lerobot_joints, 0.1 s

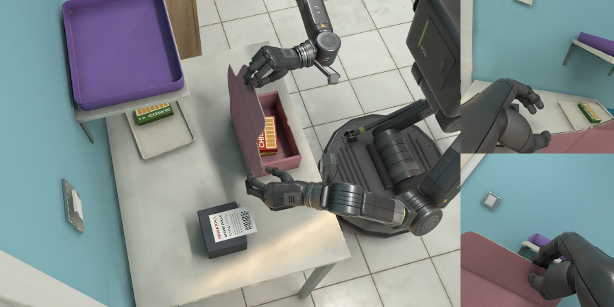R joints 92 32 -90 117 -10 -78 97, 600 -34 268, 83 16 -54, 54 -1 84, 0, tips 16 40 123, 24 55 126, 6 54 125, -10 40 61, -21 39 55. L joints 46 24 -4 97 54 -66 42, 638 191 208, 27 -79 -55, -96 -22 -16, 36, tips 15 -22 124, 24 -72 125, 6 -72 125, -10 -40 66, -22 -39 60. Torso joints 202. Base. Camera 809 612 1249, -10 -43 -90, -97 25 -2
{"right_j1.pos": 92.0, "right_j2.pos": 31.9, "right_j3.pos": -89.7, "right_j4.pos": 116.9, "right_j5.pos": -10.2, "right_j6.pos": -77.8, "right_j7.pos": 96.8, "right_grip.pos": 0, "right_thumb_x.pos": 15.7, "right_thumb_y.pos": 39.6, "right_thumb_z.pos": 123.0, "right_index_x.pos": 24.4, "right_index_y.pos": 55.4, "right_index_z.pos": 126.0, "right_middle_x.pos": 6.1, "right_middle_y.pos": 53.5, "right_middle_z.pos": 124.8, "right_ring_x.pos": -9.6, "right_ring_y.pos": 40.1, "right_ring_z.pos": 60.8, "right_little_x.pos": -20.7, "right_little_y.pos": 39.4, "right_little_z.pos": 55.4, "left_j1.pos": 46.4, "left_j2.pos": 24.4, "left_j3.pos": -4.2, "left_j4.pos": 96.5, "left_j5.pos": 54.0, "left_j6.pos": -66.2, "left_j7.pos": 42.3, "left_grip.pos": 37, "left_thumb_x.pos": 15.0, "left_thumb_y.pos": -21.6, "left_thumb_z.pos": 124.3, "left_index_x.pos": 23.8, "left_index_y.pos": -72.2, "left_index_z.pos": 125.4, "left_middle_x.pos": 5.9, "left_middle_y.pos": -72.1, "left_middle_z.pos": 125.3, "left_ring_x.pos": -9.7, "left_ring_y.pos": -40.0, "left_ring_z.pos": 66.1, "left_little_x.pos": -21.5, "left_little_y.pos": -39.1, "left_little_z.pos": 59.9, "t1.pos": 202.2, "forward.pos": 0.0, "left.pos": 0.0, "turn_left.pos": 0.0}

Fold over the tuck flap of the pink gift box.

{"right_j1.pos": 87.5, "right_j2.pos": 31.6, "right_j3.pos": -94.3, "right_j4.pos": 116.1, "right_j5.pos": -28.0, "right_j6.pos": -79.5, "right_j7.pos": 102.0, "right_grip.pos": 0, "right_thumb_x.pos": 15.7, "right_thumb_y.pos": 48.3, "right_thumb_z.pos": 120.1, "right_index_x.pos": 21.7, "right_index_y.pos": 45.0, "right_index_z.pos": 121.9, "right_middle_x.pos": 5.7, "right_middle_y.pos": 48.5, "right_middle_z.pos": 122.5, "right_ring_x.pos": -9.7, "right_ring_y.pos": 40.2, "right_ring_z.pos": 58.6, "right_little_x.pos": -20.9, "right_little_y.pos": 39.4, "right_little_z.pos": 54.7, "left_j1.pos": 46.7, "left_j2.pos": 24.4, "left_j3.pos": -4.3, "left_j4.pos": 96.4, "left_j5.pos": 54.0, "left_j6.pos": -66.2, "left_j7.pos": 42.3, "left_grip.pos": 37, "left_thumb_x.pos": 15.0, "left_thumb_y.pos": -21.6, "left_thumb_z.pos": 124.3, "left_index_x.pos": 23.8, "left_index_y.pos": -71.8, "left_index_z.pos": 125.6, "left_middle_x.pos": 5.9, "left_middle_y.pos": -72.0, "left_middle_z.pos": 125.3, "left_ring_x.pos": -10.5, "left_ring_y.pos": -40.0, "left_ring_z.pos": 66.1, "left_little_x.pos": -21.4, "left_little_y.pos": -39.2, "left_little_z.pos": 59.9, "t1.pos": 200.9, "forward.pos": 0.0, "left.pos": 0.0, "turn_left.pos": 0.0}
